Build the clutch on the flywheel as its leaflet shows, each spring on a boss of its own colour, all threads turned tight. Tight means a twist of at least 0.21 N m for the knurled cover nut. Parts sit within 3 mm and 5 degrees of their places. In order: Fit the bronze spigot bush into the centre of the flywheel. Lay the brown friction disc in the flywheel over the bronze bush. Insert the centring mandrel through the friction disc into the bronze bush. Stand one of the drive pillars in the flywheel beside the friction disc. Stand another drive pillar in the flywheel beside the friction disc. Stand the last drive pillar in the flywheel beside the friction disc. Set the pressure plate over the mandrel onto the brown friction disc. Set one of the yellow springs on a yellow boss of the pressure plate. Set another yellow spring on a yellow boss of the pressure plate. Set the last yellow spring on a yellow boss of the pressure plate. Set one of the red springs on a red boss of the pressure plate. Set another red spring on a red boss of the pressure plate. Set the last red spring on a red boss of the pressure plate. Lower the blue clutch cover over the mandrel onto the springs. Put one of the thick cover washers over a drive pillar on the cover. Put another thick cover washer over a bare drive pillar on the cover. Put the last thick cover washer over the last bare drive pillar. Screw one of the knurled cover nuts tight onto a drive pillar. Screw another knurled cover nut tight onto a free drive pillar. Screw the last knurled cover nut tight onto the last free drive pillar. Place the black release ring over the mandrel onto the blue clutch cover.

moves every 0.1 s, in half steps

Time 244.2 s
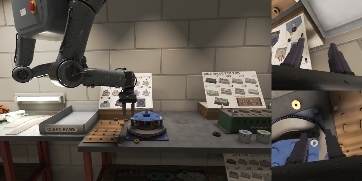C510 R486575454499600501401499514037e438507384 L410542538522595524425500566053e334510469

R466564432499476498500
R466566432499474498500
R466568437500476500500
R467568445501478502500
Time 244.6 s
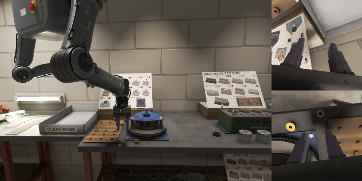C510 R478590440500600500400500495037e453500363 L411542538522595524425500566053e335510469

R476566458500484500500
R486562471500490500500
R493550486500494500500
R496536495
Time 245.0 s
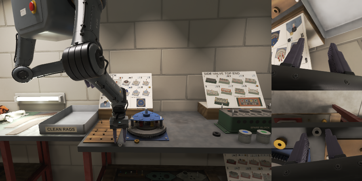C510 R475602434500600500401500487037e462497360 L411542538522595524425500566053e334510469

R498518501
R500504500
hold
hold
R500512500
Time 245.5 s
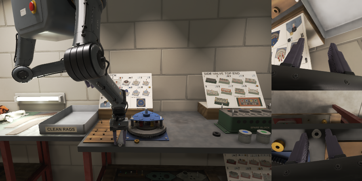C510 R475603434500600500401500488037e463498361 L411542538522595524425500566053e334510469

R499522498500500500463
R500516500
hold
hold
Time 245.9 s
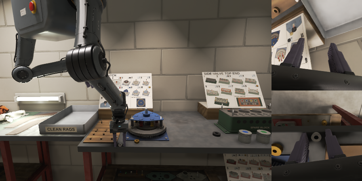C510 R475606434500600500401500488037e464499362 L411542538522595524425500566053e334510469

hold
hold
hold
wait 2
R501480502500502500500
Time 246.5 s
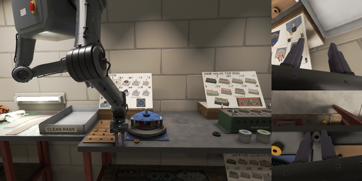C510 R475606434500600500401500488021e464499362 L411542538522595524425500566053e334510469

R506456504500504500500
R522436509498514501500
R540428519498526501500
R561436531500538500500
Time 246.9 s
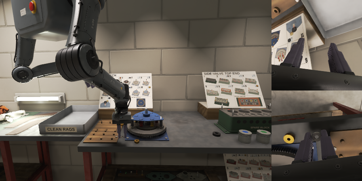C510 R480593437499600500400499499021e456498361 L411542538522595524425500566053e334510469

R576450535499548498500
R582458539499552498500
R585458539500554500500
R585458539498554501500
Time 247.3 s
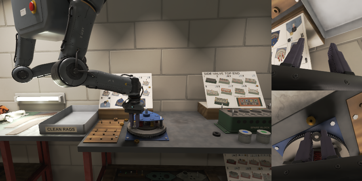C510 R498583445500600501407499537021e441507382 L411542538522595524425500566053e334510469

R583460540497552499500
R585458539499554498500
R585458539500554500500
R584458542500552500500
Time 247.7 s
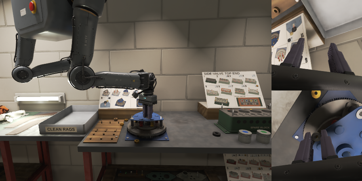C510 R516574453499600500430499571021e445512403 L411542538522595524425500566053e334510469

R583462540499552498500
R575482533499546498500
R559506527499538498500
R535524517499524498500
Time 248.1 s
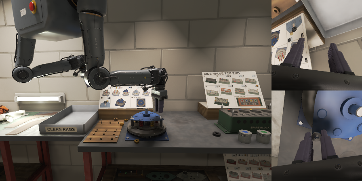C510 R533570461500600499459500591021e459513411 L411542538522595524425500566053e334510469

R514530507
R503520501502502499500
hold
hold
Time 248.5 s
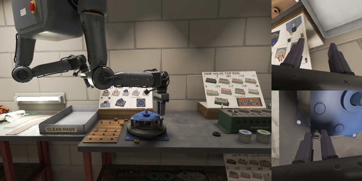C510 R534574462500600500463500593021e461513411 L411542538522595524425500566053e334510469

R500508500502498499500
R500516500503498496500
R502518499
R501520497
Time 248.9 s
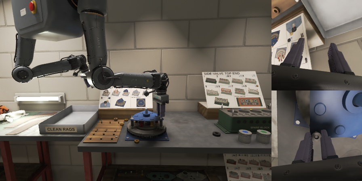C510 R535577462502600501462500593021e462513409 L411542538522595524425500566053e334510469

R500520500
R500518500
R500510500
hold
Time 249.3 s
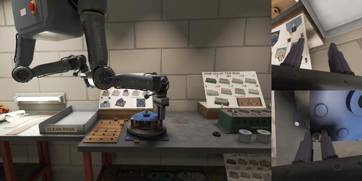C510 R535581462502600501462500592021e463513408 L411542538522595524425500566053e334510469

hold
R500500500500500500510
R500502500500500500509
hold
hold
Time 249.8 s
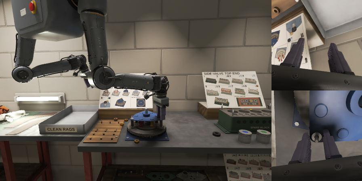C510 R535581462502600501462500592031e463513408 L411542538522595524425500566053e334510469

hold
hold
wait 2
R500476500
R496450502500500500530
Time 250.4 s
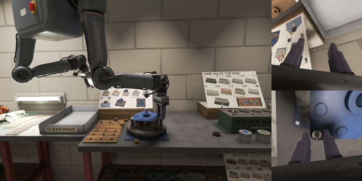C510 R535577462502600501462500593030e462513409 L411542538522595524425500566053e334510469

R485432511500496500500
R469426523498490501500
R444450540498482501500
R426480555498478501500
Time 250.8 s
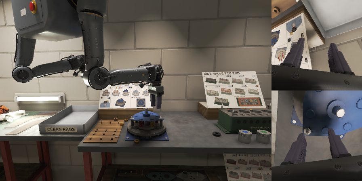C510 R525564469502600501453500588055e457513411 L411542538522595524425500566053e334510469

R415500560499474503500
R415506562501472502500
R415508562500474500500
R416508562498474501500
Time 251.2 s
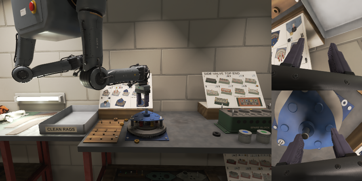C510 R506565483501600500436501577060e455513409 L411542538522595524425500566053e334510469

R416508562499474503500
R417508563501474502500
R416512562501472502500
R419518558501474502500
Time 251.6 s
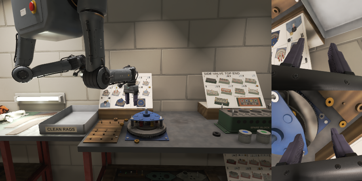C510 R488568496500600500422500562060e457513411 L411542538522595524425500566053e334510469

R436532548501480502500
R457548531500488500500
R477560517500494500500
R490566507501496502500
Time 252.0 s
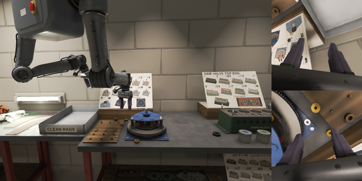C510 R479579503500600500416501555060e462513415 L411542538522595524425500566053e334510469

R497566504
R500568500e527498511
R500566500
R502564499
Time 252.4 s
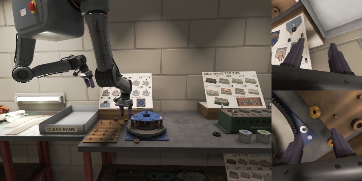C510 R479594503500600500416500555060e468512418 L411542538522595524425500566053e334510469

R500554500
R500540500
R500520500
hold
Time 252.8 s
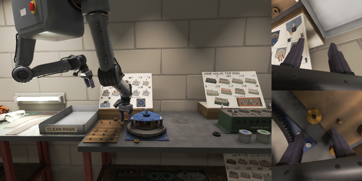C510 R479602503500600500416500555060e470512421 L411542538522595524425500566053e334510469

R500500500
hold
R500502500
R500510500
R499518498
R495514494
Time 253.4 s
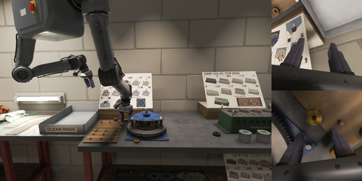C510 R479604502500600500416500555060e470511421 L411542538522595524425500566053e334510469

R490506489
R488504484
R489502481
R494492487
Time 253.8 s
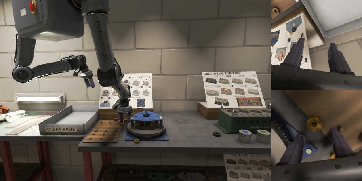C510 R477604500500600500416500555060e469512418 L411542538522595524425500566053e334510469

R497482495
R501484502
R500494500
hold
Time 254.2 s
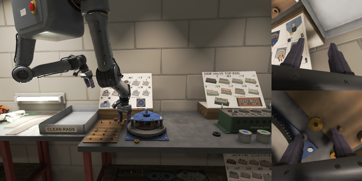C510 R477602499500600500416500555060e469512417 L411542538522595524425500566053e334510469

hold
R501476502500504500500
R503454501500514500472
R505454497500534500500
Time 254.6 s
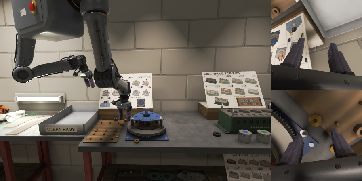C510 R477595499500600500421500562060e467512415 L411542538522595524425500566053e334510469

R506466495500552500500
R508478494500562500500
R509488496499564498500
R509494496499564498500
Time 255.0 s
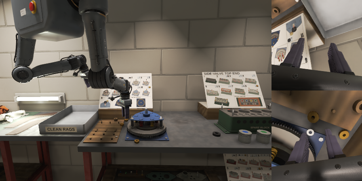C510 R479591498500600500458500591032e462513412 L411542538522595524425500566053e334510469

R509494496500564500500
R508492494500564500500
R509494496500564500500
R511500495500564500500
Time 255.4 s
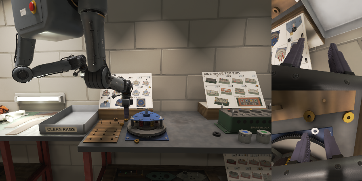C510 R481589497500600500507500600032e458513412 L411542538522595524425500566053e334510469

R509510496500560500500
R505534496500546500500
R503554496499530498500
R504552498499516498500
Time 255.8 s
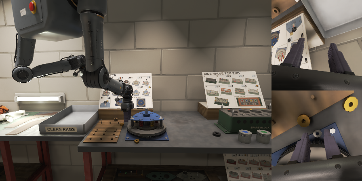C510 R482598496500600499537500593032e455513415 L411542538522595524425500566053e334510469

R503538501e504498514
R501520502e504498505
R500506500500500500500e502500499
hold
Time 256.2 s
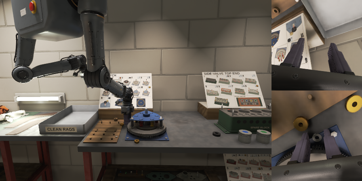C510 R483602496500600500539500592032e456512417 L411542538522595524425500566053e334510469

R500500500
R501502497
R501512497
R501522497
R500514500503500501500
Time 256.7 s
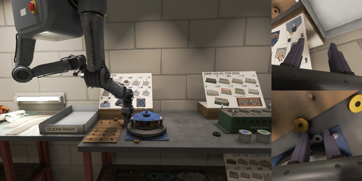C510 R483604496500600499538500592032e456512418 L411542538522595524425500566053e334510469

R501504502
R500500500500500500500
R500500500500500500468
hold
R500502500
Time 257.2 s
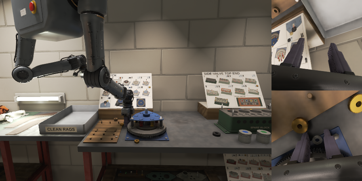C510 R483605496500600501538500592032e455512418 L411542538522595524425500566053e334510469

hold
hold
hold
hold
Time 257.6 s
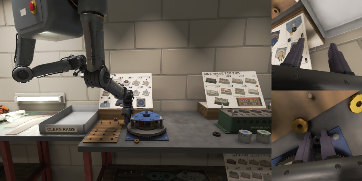C510 R483605496500600500538500592020e455512418 L411542538522595524425500566053e334510469

hold
R500478500
R500450500500500500500
R504424500
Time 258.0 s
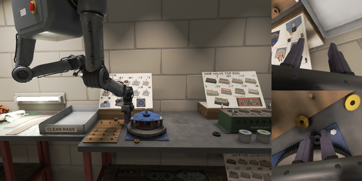C510 R483597496500600501538500592020e455513416 L411542538522595524425500566053e334510469

R514408502500498500500
R536410505500492500500
R557420508498484501500
R579432513498480501500
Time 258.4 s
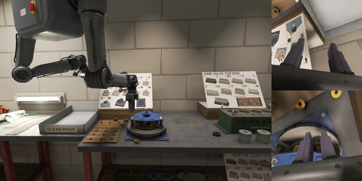C510 R493578497500600501530500595020e459513413 L411542538522595524425500566053e334510469

R589446515500478500500
R589460515500478500500
R582476514499480498500
R557500508499486498500
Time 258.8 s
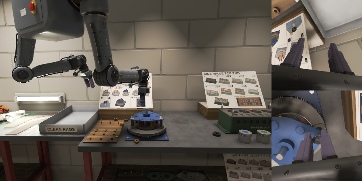C510 R511571501500600500515500599020e465512421 L411542538522595524425500566053e334510469

R529520504
R507518501500498500500
hold
hold
